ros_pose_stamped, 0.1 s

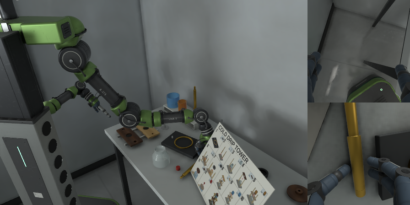R 192 -765 742, 10 17 -98, 51 84 20, 29, tips 0 -24 146, 12 23 146, -12 23 146. L 524 -57 767, 28 -29 -91, -59 -80 7, 126, tips 0 75 145, 12 -74 147, -12 -74 147. Base. Camera -922 -839 1690, 84 24 -48, 22 -97 -10
right_pose: {position: {x: 0.1923, y: -0.7650, z: 0.7417}, orientation: {x: 0.268, y: 0.958, z: 0.096, w: 0.024}}
right_gripper: {position: 0.0295}
right_thumb: {thumb_x: 0.0000, thumb_y: -0.0237, thumb_z: 0.1457}
right_index: {index_x: 0.0115, index_y: 0.0226, index_z: 0.1463}
right_middle: {middle_x: -0.0115, middle_y: 0.0230, middle_z: 0.1465}
left_pose: {position: {x: 0.5239, y: -0.0572, z: 0.7669}, orientation: {x: 0.931, y: -0.299, z: 0.183, w: 0.096}}
left_gripper: {position: 0.1261}
left_thumb: {thumb_x: 0.0000, thumb_y: 0.0752, thumb_z: 0.1454}
left_index: {index_x: 0.0115, index_y: -0.0741, index_z: 0.1465}
left_middle: {middle_x: -0.0115, middle_y: -0.0741, middle_z: 0.1465}
base: {forward: 0.0000, left: 0.0000, turn_left: 0.000}

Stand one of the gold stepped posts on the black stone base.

right_pose: {position: {x: 0.1925, y: -0.7649, z: 0.7386}, orientation: {x: 0.268, y: 0.958, z: 0.096, w: 0.024}}
right_gripper: {position: 0.0299}
right_thumb: {thumb_x: 0.0000, thumb_y: -0.0241, thumb_z: 0.1458}
right_index: {index_x: 0.0115, index_y: 0.0221, index_z: 0.1464}
right_middle: {middle_x: -0.0115, middle_y: 0.0225, middle_z: 0.1467}
left_pose: {position: {x: 0.5238, y: -0.0572, z: 0.7669}, orientation: {x: 0.931, y: -0.299, z: 0.184, w: 0.097}}
base: {forward: 0.0000, left: 0.0001, turn_left: 0.001}
